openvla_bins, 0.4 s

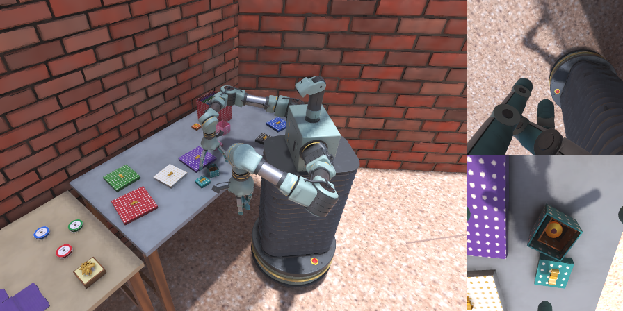R -116 19 1573, 1 77 64, 39 59 -71, 142, tips 0 -83 146, 71 41 147, -71 41 147. L 26 183 1106, 1 77 64, -76 -42 51, 32, tips 0 -34 130, 16 -14 157, -15 -7 155. Base. Camera 1936, -1 -77 -64

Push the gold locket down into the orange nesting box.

164 157 109 117 81 81 255 128 128 128 128 128 128 128 128 128 128 128 128 128 128 128 58 128 128 128 128 128 128 128 128 128 128 128 128
